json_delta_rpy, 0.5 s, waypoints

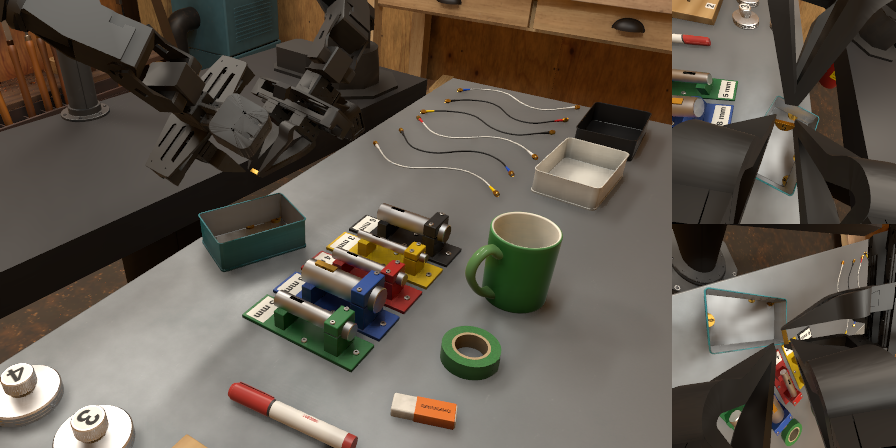R 367 -98 141, -1 61 -79, 0 79 61, 15. L 364 -67 120, -8 -71 -70, -100 9 2, 17. Camera 885 -531 476, -55 64 -54, 76 65 1

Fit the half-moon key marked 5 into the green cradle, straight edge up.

{"right": {"position": {"x": 0.9, "y": 0.8, "z": -0.7}, "rotation": {"roll": -0.3, "pitch": -0.2, "yaw": -0.8}}, "left": {"rotation": {"roll": -0.4, "pitch": 1.8, "yaw": 2.0}, "grip": 0.23}}
